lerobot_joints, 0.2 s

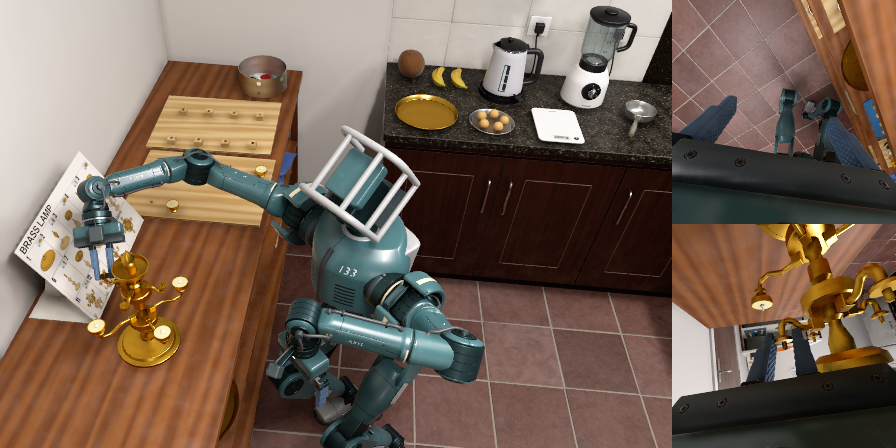R joints 114 55 -101 64 -40 76 125, 583 -303 256, 32 69 -65, -90 43 2, 21. L joints 147 47 -119 104 129 -97 50, 382 228 264, 0 0 -100, 0 -100 0, 110. Torso joints 244. Base. Camera 829 814 1407, -48 -55 -68, -78 63 4
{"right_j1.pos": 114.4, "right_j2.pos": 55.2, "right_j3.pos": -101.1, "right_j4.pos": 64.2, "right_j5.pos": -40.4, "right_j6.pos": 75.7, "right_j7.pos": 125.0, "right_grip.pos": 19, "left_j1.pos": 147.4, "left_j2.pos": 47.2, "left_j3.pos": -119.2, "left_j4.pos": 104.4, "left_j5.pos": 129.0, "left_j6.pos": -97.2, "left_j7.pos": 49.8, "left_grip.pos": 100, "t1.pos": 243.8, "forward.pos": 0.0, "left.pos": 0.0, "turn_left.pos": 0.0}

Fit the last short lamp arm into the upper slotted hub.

{"right_j1.pos": 113.4, "right_j2.pos": 55.7, "right_j3.pos": -101.1, "right_j4.pos": 65.1, "right_j5.pos": -40.4, "right_j6.pos": 75.1, "right_j7.pos": 124.3, "right_grip.pos": 0, "left_j1.pos": 147.4, "left_j2.pos": 47.2, "left_j3.pos": -119.2, "left_j4.pos": 104.5, "left_j5.pos": 129.0, "left_j6.pos": -97.2, "left_j7.pos": 49.8, "left_grip.pos": 100, "t1.pos": 243.8, "forward.pos": -0.2, "left.pos": -0.2, "turn_left.pos": 0.0}
